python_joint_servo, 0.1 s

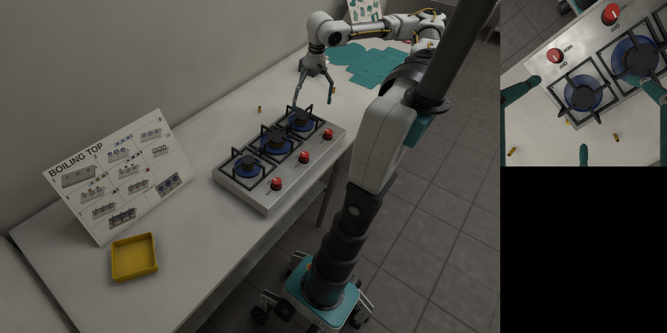R joints 74 77 -76 136 86 -92 34, 407 -323 214, 0 0 -100, 91 42 0, 158, tips 0 -85 200, 74 43 200, -74 43 200. Torso joints 496. Base. Camera -93 636 946, 43 -52 -73, -76 -65 1
arm.servo_j([1.288, 1.341, -1.322, 2.374, 1.502, -1.599, 0.586])
arm.gripper.move(0.158)
arm.move_thumb(0.000, -0.085, 0.200)
arm.move_index(0.074, 0.043, 0.200)
arm.move_middle(-0.074, 0.043, 0.200)
torso.move(0.496)
base.move(0.000, 0.000, 0.000)

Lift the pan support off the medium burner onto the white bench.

arm.servo_j([1.239, 1.353, -1.345, 2.382, 1.446, -1.555, 0.811])
